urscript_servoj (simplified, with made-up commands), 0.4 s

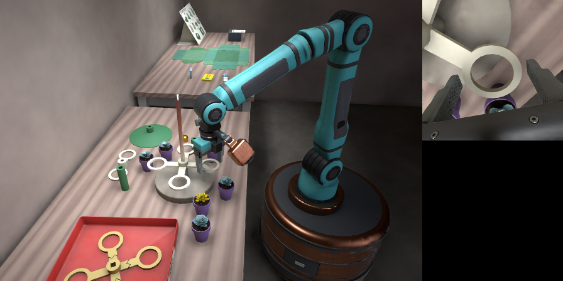R joints -11 -1 115 0 66 -107, 608 110 92, 0 -1 -100, -88 -48 0, 85. Base. Camera 779 913 747, -18 -81 -56, -97 22 -1
servoj([-0.2001, -0.0162, 2.0033, -0.0063, 1.1504, -1.8713])
rq_move(57)
set_base([0.000, 0.000, 0.0000])

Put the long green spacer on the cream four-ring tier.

servoj([-0.2035, -0.0266, 1.9709, -0.0062, 1.1935, -1.8680])
